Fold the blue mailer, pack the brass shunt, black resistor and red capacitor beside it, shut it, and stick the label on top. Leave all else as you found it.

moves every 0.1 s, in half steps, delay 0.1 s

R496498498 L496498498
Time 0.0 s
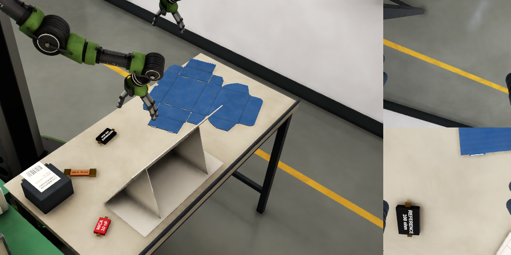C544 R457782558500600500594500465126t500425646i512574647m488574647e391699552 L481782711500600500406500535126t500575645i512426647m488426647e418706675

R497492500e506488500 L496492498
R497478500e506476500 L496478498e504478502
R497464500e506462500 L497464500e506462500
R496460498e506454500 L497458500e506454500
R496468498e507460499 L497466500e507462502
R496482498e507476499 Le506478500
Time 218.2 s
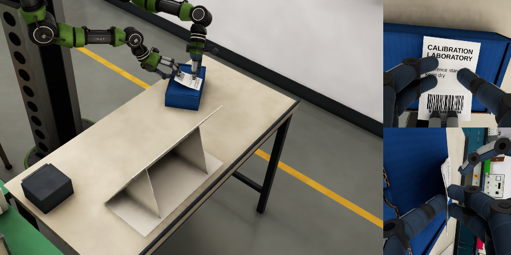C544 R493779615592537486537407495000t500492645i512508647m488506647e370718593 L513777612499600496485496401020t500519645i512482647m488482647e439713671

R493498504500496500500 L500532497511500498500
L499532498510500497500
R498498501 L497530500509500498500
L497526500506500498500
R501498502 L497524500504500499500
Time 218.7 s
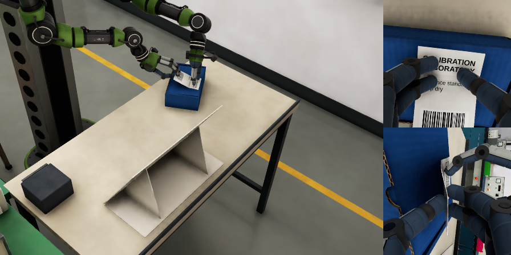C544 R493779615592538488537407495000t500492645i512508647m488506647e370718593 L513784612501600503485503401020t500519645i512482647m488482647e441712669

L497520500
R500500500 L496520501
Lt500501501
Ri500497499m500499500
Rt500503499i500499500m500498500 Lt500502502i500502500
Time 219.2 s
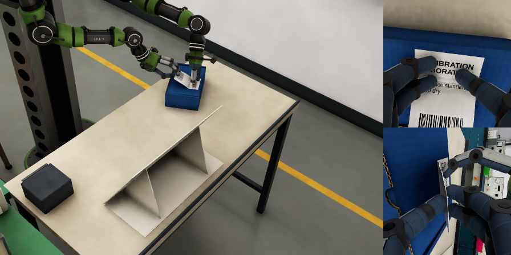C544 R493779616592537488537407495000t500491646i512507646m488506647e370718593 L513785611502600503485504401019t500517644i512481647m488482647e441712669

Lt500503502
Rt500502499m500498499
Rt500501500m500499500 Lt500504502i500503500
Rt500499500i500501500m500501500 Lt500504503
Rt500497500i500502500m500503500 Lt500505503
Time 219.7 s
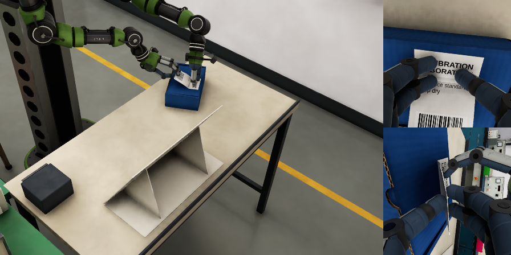C544 R493779616592537488537407495000t500491646i512508647m488507647e370718593 L513785611502600503485503401018t500517644i512481647m488482647e441712669

Rt500496500i500504500m500504500 Li500503500
Rt500495500i500505500m500505500 Lt500506503
Rt500492500i500506500m500508500 Lt500507503i500501500
Rt500492499i500505500m500506499
Lt500508503
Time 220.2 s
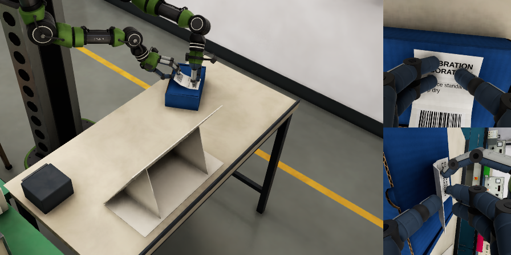C544 R493779616592537488537407495015t500483646i512514647m488514647e370718593 L513785611502600503485503401017t500517645i512483647m488482647e441712669

hold
Lt500509503i500499500
hold
Rt500501500
Lt500510504i500499500
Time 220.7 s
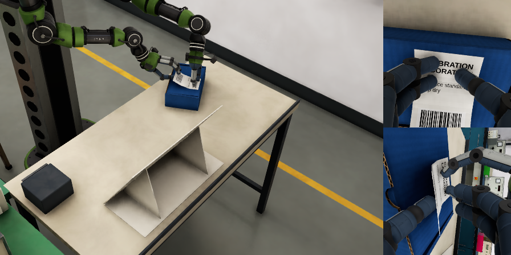C544 R493779616592537488537407495019t500480645i512516647m488516646e370718593 L513785611502600503485503401018t500517645i512483647m488482647e441712669

Rt500502501
Rt500502501
Lt500511504
Rt500502500
R502500499
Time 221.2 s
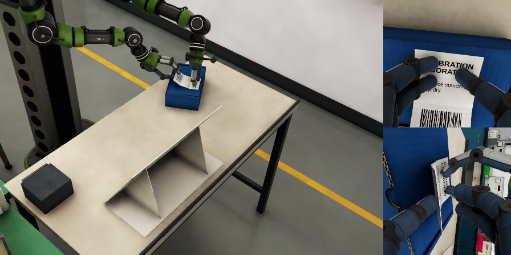C544 R493779616592537488537407495016t500483646i512516647m488516646e370718593 L513785612502600503485503401018t500517645i512482647m488482647e441712669

R504500499 Lt500512503
hold
hold
Lt500512503
hold
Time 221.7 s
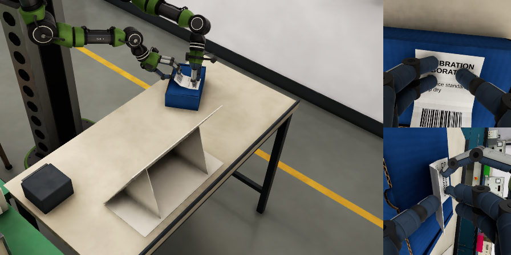C544 R493779615592537488537407495015t500483646i512516647m488516646e371718593 L513785612502600503485503401019t500518645i512482647m488482647e441712669

Lt500513504
R497498500
R492494499t500499500
R486494502
R483496502
R480498501 Lt500513504
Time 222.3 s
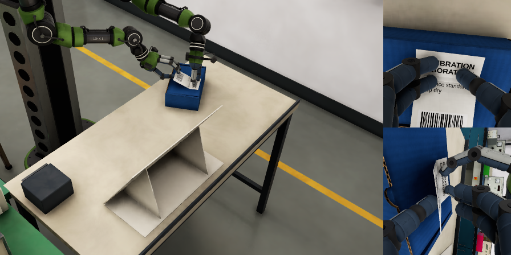C544 R492778616592537488537407495019t500480647i512516647m488516646e369718593 L513785612501600503485503401019t500518645i512482647m488482647e441712669

R476498502t500504498
R471498504t500505497
R466500506t500506497
R457500508t500507497
R445500510t500507497
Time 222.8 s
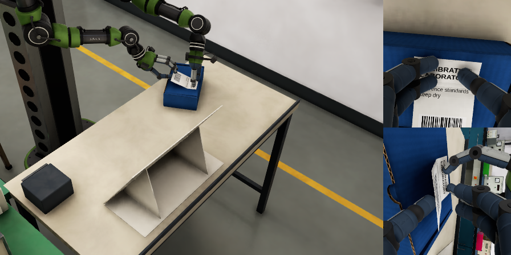C544 R488778616592537488537407495019t500480646i512516647m488516646e365719591 L513784611501600502484502401021t500521646i512482647m488482647e441712669

R447500509t500507497
Rt500508497
R480498501 Lt500510503
Rt500502499 Lt500509503
Lt500508503
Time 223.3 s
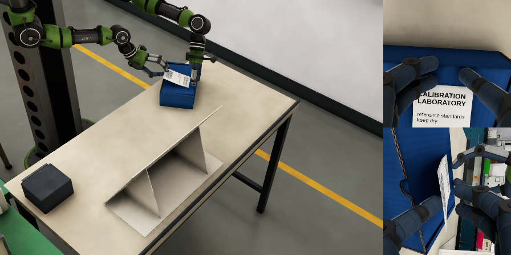C544 R480778617592537488537407495012t500487644i512516647m488516646e359719589 L513784612502600502485502401022t500522646i512482647m488482647e441712669

Rt500499500
Rt500498501 Lt500507502
Rt500497502 Lt500507502
R503500500t500497502 Lt500506502
R506500500t500497501
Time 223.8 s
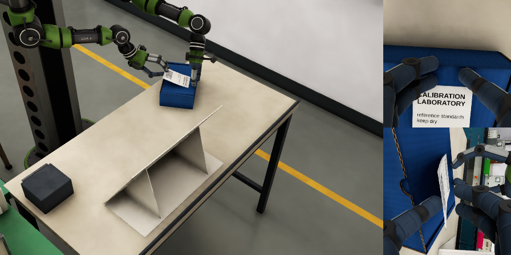C544 R480778617592537488537407495014t500485645i512516647m488516646e359719589 L513784611501600502485502401022t500521646i512482647m488482647e441712669

R510500499 Lt500506502
R510502499t500498501 Lt500505502
hold
hold
Lt500505502
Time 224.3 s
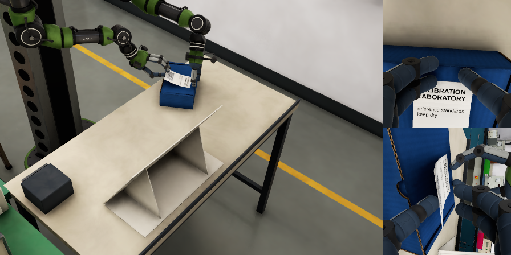C544 R482778617592537488537407495017t500482646i512516647m488516646e361719590 L513784611501600502485502401021t500521646i512482647m488482647e441712669

Lt500504502
hold
Rt500500499 L495520507
R504500499501500510500t500501499 L495512507t500504502
R506498500501500520500 L495504507t500503502
R510498499504500529500 L497490505
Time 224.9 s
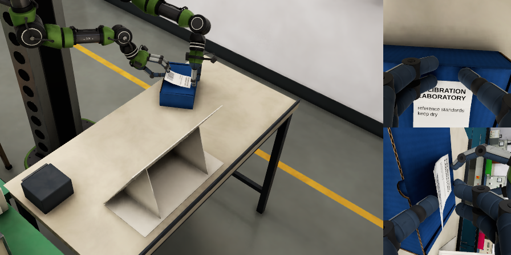C544 R482778617590542488542409495016t500483645i512516647m488516646e362719590 L513784612501600503485503401022t500522646i512482647m488482647e441712669

R510498499504500536500 L494478505504498502500
R511498501504500539500 L485468505504496505500t500500501
R510498499504500539500 L477464507502492509500t500497499
R510500499504500536500 L468474506502494511500t500496498
R510500499503500531500 L464484507502496514500
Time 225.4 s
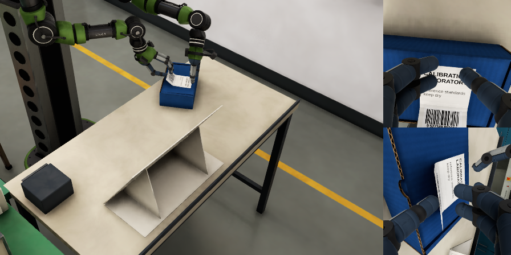C544 R485779617575565490565424492016t500483645i512516647m488516646e373718594 L510779613497600505488504401022t500521647i512482647m488482647e439713670

R510500499502500524500 L466494503502498511500
R509500498503500516500 L473500502501500510500
R504500499502500509500 L483502502
Rt500500501 L490500501
hold
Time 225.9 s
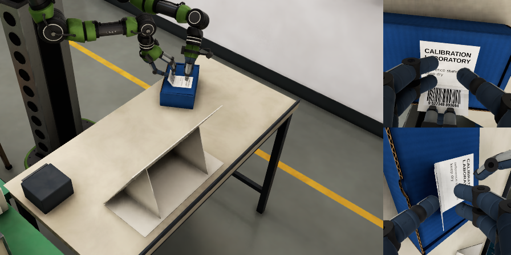C544 R486779616567574491574433491016t500483645i512516647m488516646e379716595 L505778613490599505488504401020t500519646i512482647m488482647e437714671

R497500500
hold
hold
hold
hold
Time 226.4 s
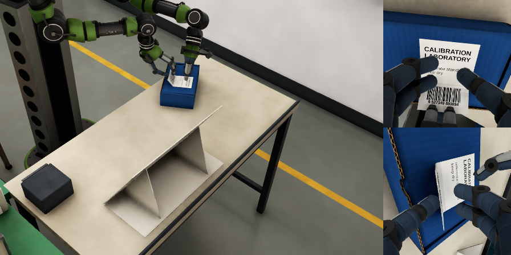C544 R486779616567574491574433491016t500483646i512516647m488516646e379716595 L505778613490599505488504401020t500519646i512482647m488482647e437714671

R497500500
hold
hold
L490508503
L483518504500498503500
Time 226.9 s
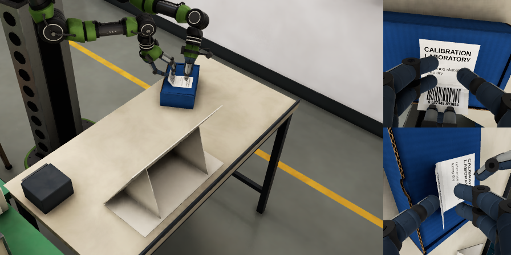C544 R486780616567574491574433491016t500483646i512516647m488516646e379716595 L504779614490599505488504401020t500519646i512482647m488482647e437714671

R497500500 L477526504
L477530501501500502500
L483530502
L487530500
R497500500506500500500 L493524501
